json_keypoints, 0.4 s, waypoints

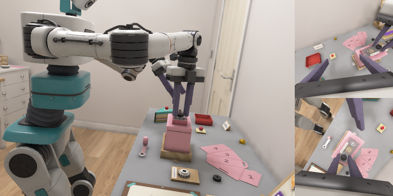R 509 -175 163, 0 0 -100, 96 27 0, 33. L 537 10 193, 58 -28 -76, -43 -90 0, 128. Base. Camera 326 -923 396, 7 97 -24, 100 -5 8
{"right": {"points": [508.6, -175.1, 282.6, 483.3, -182.1, 162.6, 534.1, -168.0, 162.7]}, "left": {"points": [467.1, 44.2, 284.3, 504.7, -56.4, 193.0, 568.7, 77.1, 192.3]}, "base": [0.0, 0.0, 0.000]}

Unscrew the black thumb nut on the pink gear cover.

{"right": {"points": [508.8, -175.0, 281.8, 487.3, -159.7, 161.8, 530.2, -190.4, 161.8]}, "left": {"points": [467.0, 44.1, 284.2, 504.6, -56.5, 192.9, 568.6, 77.0, 192.2]}, "base": [0.0, -0.1, 0.000]}
